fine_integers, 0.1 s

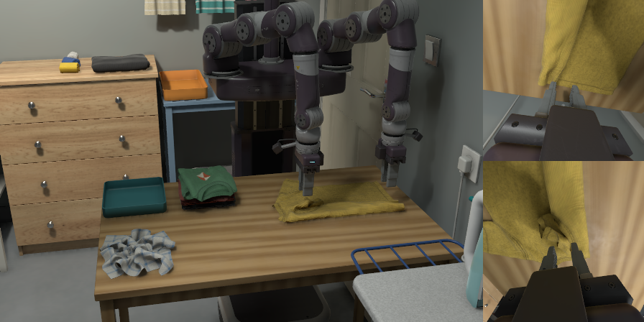R 383 1 76, -1 -1 -100, 100 -1 -1, 31. L 387 263 81, 0 0 -100, -100 1 0, 29. Base. Camera 1830 -474 792, -91 18 -38, 19 98 -1
38302,95,7552,-22295,-22117,148,3060,38681,26264,8059,22118,-22272,-16,2902,0,0,0

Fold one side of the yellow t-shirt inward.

38662,320,7469,-22292,-22114,140,3060,39267,24217,7955,22115,-22270,-8,2602,4,-1,-1
